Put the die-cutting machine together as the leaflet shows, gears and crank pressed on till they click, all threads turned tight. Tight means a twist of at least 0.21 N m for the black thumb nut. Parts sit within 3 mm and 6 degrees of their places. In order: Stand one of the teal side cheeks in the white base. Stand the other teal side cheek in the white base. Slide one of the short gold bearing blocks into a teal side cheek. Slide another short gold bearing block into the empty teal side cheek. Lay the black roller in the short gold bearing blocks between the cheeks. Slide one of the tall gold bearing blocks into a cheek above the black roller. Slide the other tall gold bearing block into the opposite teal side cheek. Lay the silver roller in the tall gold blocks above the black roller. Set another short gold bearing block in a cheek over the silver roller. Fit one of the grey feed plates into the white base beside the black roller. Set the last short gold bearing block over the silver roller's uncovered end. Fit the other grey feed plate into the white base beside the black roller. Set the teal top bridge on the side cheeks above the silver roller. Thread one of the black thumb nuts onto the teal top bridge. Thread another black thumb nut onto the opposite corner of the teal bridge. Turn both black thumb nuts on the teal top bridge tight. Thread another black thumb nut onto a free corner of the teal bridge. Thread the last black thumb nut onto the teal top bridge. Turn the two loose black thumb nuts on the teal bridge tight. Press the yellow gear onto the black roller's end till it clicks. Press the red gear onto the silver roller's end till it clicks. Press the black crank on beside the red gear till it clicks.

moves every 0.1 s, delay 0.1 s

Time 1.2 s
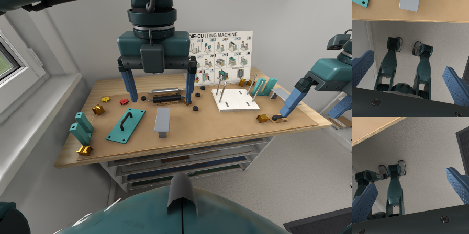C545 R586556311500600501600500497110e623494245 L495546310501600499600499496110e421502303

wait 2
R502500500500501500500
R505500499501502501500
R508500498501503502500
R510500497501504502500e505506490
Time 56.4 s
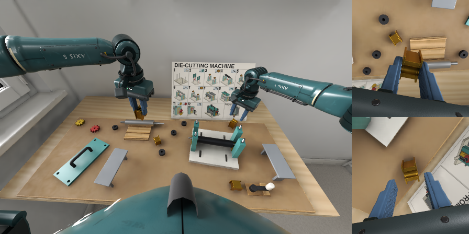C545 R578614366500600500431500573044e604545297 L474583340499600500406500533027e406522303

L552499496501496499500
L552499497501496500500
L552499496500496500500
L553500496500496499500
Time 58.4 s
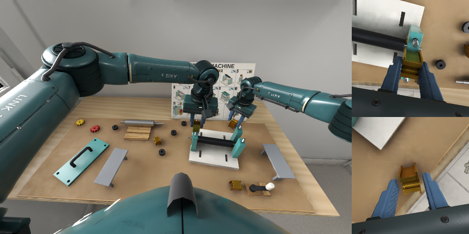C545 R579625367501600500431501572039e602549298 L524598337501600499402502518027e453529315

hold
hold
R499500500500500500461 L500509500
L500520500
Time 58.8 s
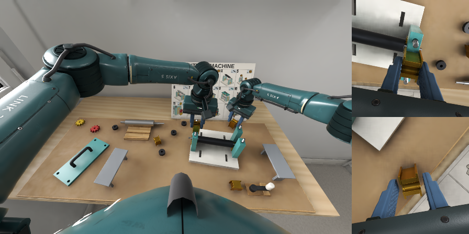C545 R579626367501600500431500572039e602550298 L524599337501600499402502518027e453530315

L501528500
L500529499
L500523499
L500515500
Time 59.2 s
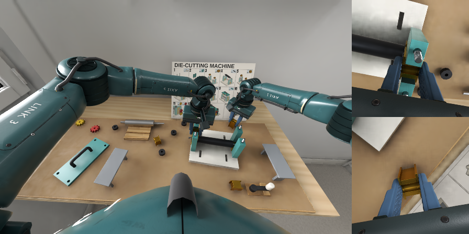C545 R578626367501600500431501572027e602550298 L524611337501600499402501518027e454536315

L500506500
L500501500
hold
hold
R500485497500498500500 L500501500500500500510
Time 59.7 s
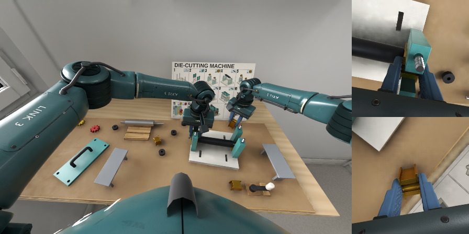C545 R578626367501600500431500572027e602550298 L524614337501600499402501518027e455538315

R499469494500495500500 L500499500500500500508
R497456490500491500500 L500486499
R496450487500487500500 L500470500500501500500
R496446486500486500500 L497458501500507500500
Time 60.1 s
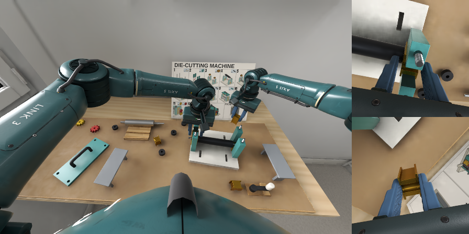C545 R578612363501600500424501565027e606545296 L524609337501600499402501518037e455537315

R495447484499486500500 L492455503500514500500
R493450478499486500500 L476466510500520500500
R491457471500487501500 L460483517500523500500
R488469462500487501500e518485481 L452493521500525500500
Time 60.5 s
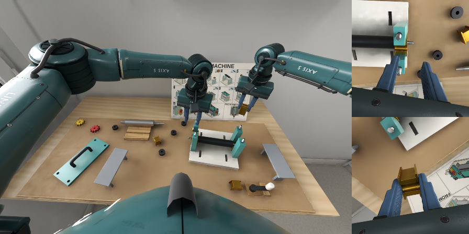C545 R575590355501600500412500547027e612535291 L517593340501600499409501541035e448528315

R486482454499486500500 L450498522500525500500
R486498450499486500500 L451500521500525501500
R487511453499487500500 L451501521500526501500
R491526471499489500500 L451505521500525500500e469502493
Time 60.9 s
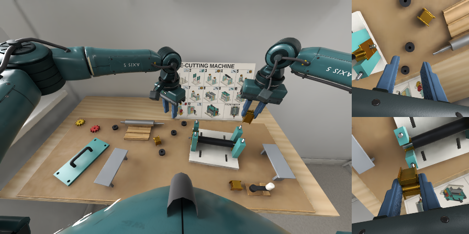C545 R569584336500600500404500528027e621531282 L496592350501600499431501572035e432528314

R496534489500491501500 L451510521500525500500
R498524498 L454516520500525501500
R500508499500499500500 L457523518500525501500
L461529516500525500500
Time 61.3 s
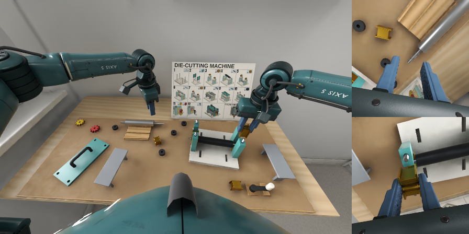C545 R567595330500600500402500518027e623536279 L475598359500600500463500593035e419531311

L463534515500525500500
L468533514500523501500
L474529511500520501500
L485517506500511500500
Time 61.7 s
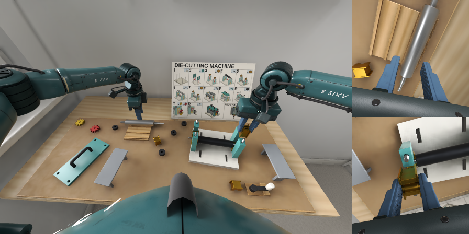C545 R567595330500600500402500518027e623536279 L460612366500600500498500600035e414539309

L495505502
L500499500500501500500
hold
hold
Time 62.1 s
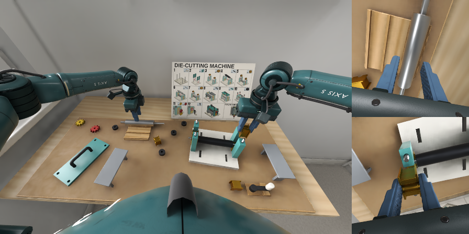C545 R567595330500600500402500518027e623536279 L457615367500600500505500600035e413541309

R499503501499499500500 L502508501500500500511
R499506501 L502517502
R500506501 L502523501
R500504500 L501524501
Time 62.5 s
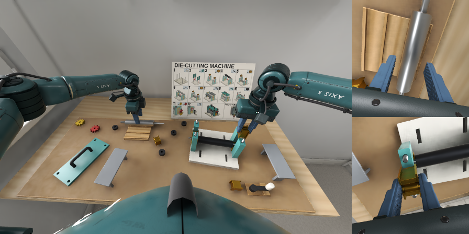C545 R567597331500600499401500517027e623537280 L458619367500600500505500600046e414543309

R500503499 L500519500
R500503500 L500513500
R500502500 L500506500
hold
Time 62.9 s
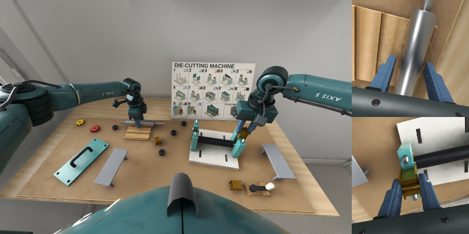C545 R567599331500600499401500517027e623537280 L458627367500600500505500600046e416547310

hold
R500509500 L500500500500501500460
R500520500 L500500500500501500460
R500528500499500501500 L500500500500500500460
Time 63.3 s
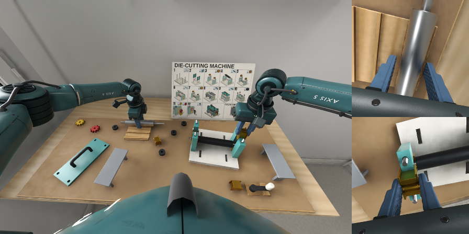C545 R567602331500600499401500517027e622538280 L458627367500600500506500600041e417548310

R500529500 L500500500500500500464
R500522500e498506502
R500514500e498503502
R500506500e499501501
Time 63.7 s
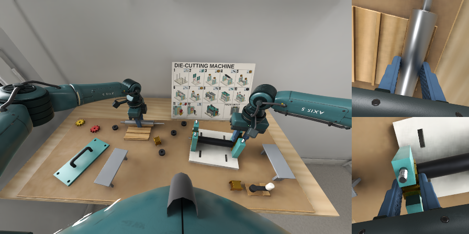C545 R567613331499600498401500517027e622543281 L458627367500600500506500600031e416548310

R500502500
hold
hold
R500501500500500500510 L505487498500494500500
R500498500500500500508 L511473496501486500500
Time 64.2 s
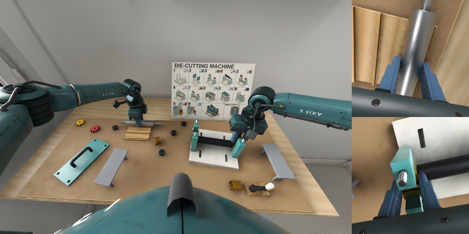C545 R567614331500600499401500517027e621543281 L458627367500600500506500600031e417548310

R500487499 L520460495501475500500
R500473498 L527454491501465500500
R501462497e502494497 L529454489501461500500e506474503
R503456493e506483493 L530456489501460500500e509474503
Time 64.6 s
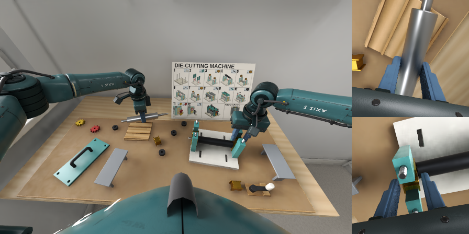C545 R567609330499600499401500517035e622541280 L466613364500600500470500595031e417540310

R506462479 L531459489500461500500e512478503
R509474466 L533461488501461499500e515479504
R512494458 L538466486501460500500e520480504
R512510457 L542471484501460500500e525482505
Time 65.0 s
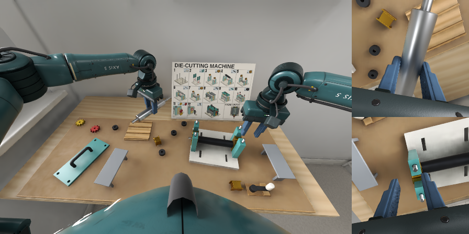C545 R570593322499600499401500517035e627535273 L479596359500600500421500561031e422530312

R510522465 L544481483500461500500e528488505
R506524476 L545488483500461499500e530489504
R503516486 L547494482501460499500
L548496482501460500500
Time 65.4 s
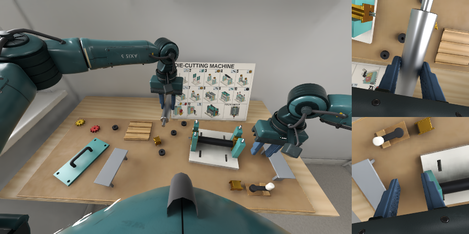C545 R574600307499600499401500517035e633538261 L498587351500600500400500505031e434524314

R500501499 L549498481500460500500
L548498482501461500500
L547499481501460500500
L547502481501460499500
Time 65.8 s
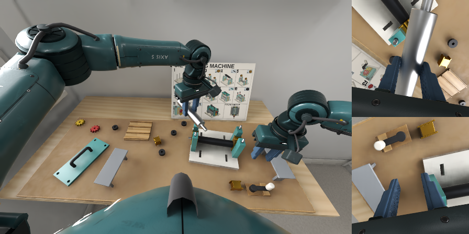C545 R574601306499600499401500517035e633538260 L520587343500600500415500447031e451522314

L546509482500460499500
L542516483500462499500
L532523487501468500500
L522526491500476500500
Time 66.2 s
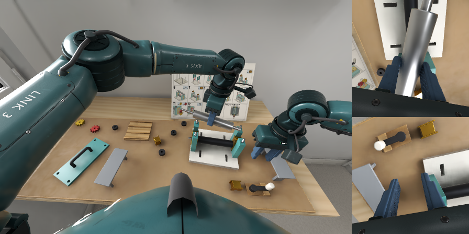C545 R574601306499600499401500517035e633538260 L539591335500600500460500408031e469524311

L510516496500487499500
L502504499
hold
hold
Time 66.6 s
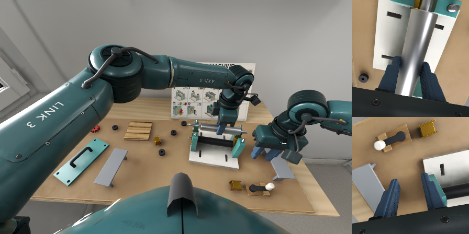C545 R574601306499600499401500517035e633538260 L545599333500600500482500402031e476529309

L500503500
L500510500500500499500
L499514500499501498500
L499514500
